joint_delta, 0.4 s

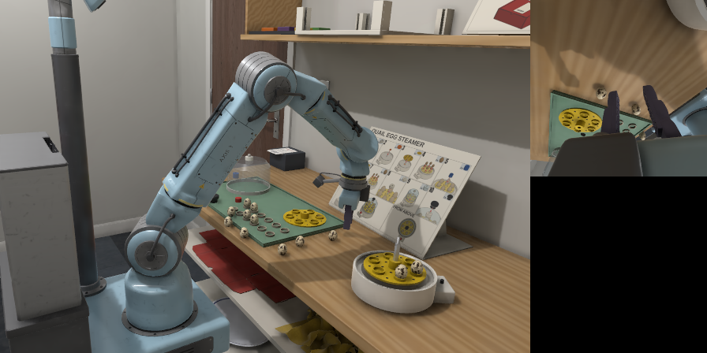R joints 32 28 30 103 -34 64 39, 538 -82 92, -1 0 -100, -78 -63 0, 32. Torso joints 439. Base. Camera -207 -810 514, 53 80 -30, 84 -54 4

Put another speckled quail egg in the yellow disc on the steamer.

R429541523502468466527500
